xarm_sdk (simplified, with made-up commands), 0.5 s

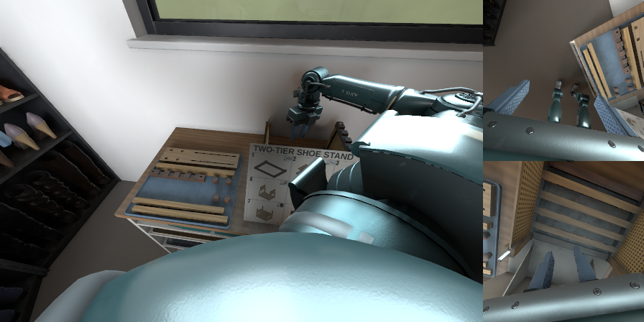R 315 -551 218, -1 0 -100, -32 -95 0, 33. L 526 169 436, 0 0 -100, 0 -100 0, 110. Base. Head -42 47. Camera 89 -53 611, 51 -46 -73, -67 -74 0
right.set_servo_cartesian([314.7, -550.7, 217.6, 179.9, 0.3, -18.5])
right.set_gripper_position(257)
left.set_servo_cartesian([526.4, 169.2, 435.5, -180.0, 0.0, 0.0])
left.set_gripper_position(850)
base.move(0.0, 0.0, 0.0)
head.move(-42.0, 47.0)

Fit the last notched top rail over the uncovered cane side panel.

right.set_servo_cartesian([401.1, -433.9, 220.8, 180.0, -0.1, 1.6])
left.set_servo_cartesian([526.4, 169.2, 435.9, -180.0, 0.0, 0.0])
base.move(0.2, 0.2, 0.0)
